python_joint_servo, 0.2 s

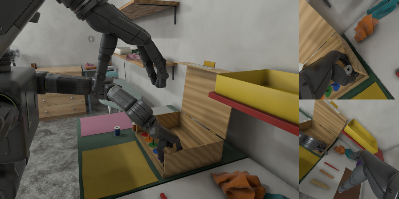R joints 157 77 -95 112 102 -104 37, 347 -366 407, 0 0 -100, 100 0 0, 96, tips 15 -12 123, 21 106 124, 4 106 125, -13 107 122, -28 104 102. L joints 90 -11 -93 67 48 -76 79, 543 -180 54, 1 0 -100, -100 9 -1, 34, tips 15 -20 125, 24 -70 126, 6 -69 125, -10 -43 56, -22 -42 51. Torso joints 218. Base. Camera 255 -709 492, 35 88 -32, 93 -37 -1
right.servo_j([2.733, 1.339, -1.657, 1.958, 1.776, -1.818, 0.641])
right.gripper.move(0.096)
right.move_thumb(0.015, -0.012, 0.123)
right.move_index(0.021, 0.106, 0.124)
right.move_middle(0.004, 0.106, 0.125)
right.move_ring(-0.013, 0.107, 0.122)
right.move_little(-0.028, 0.104, 0.102)
left.servo_j([1.568, -0.198, -1.630, 1.165, 0.836, -1.330, 1.386])
left.gripper.move(0.034)
left.move_thumb(0.015, -0.020, 0.125)
left.move_index(0.024, -0.070, 0.126)
left.move_middle(0.006, -0.069, 0.125)
left.move_ring(-0.010, -0.043, 0.056)
left.move_little(-0.022, -0.042, 0.051)
torso.move(0.218)
base.move(0.000, 0.000, 0.000)

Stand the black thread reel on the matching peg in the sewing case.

left.servo_j([1.568, -0.198, -1.630, 1.163, 0.836, -1.329, 1.384])
left.gripper.move(0.044)
left.move_thumb(0.015, -0.018, 0.124)
left.move_index(0.024, -0.076, 0.125)
left.move_middle(0.006, -0.078, 0.125)
left.move_ring(-0.010, -0.042, 0.060)
left.move_little(-0.022, -0.041, 0.054)
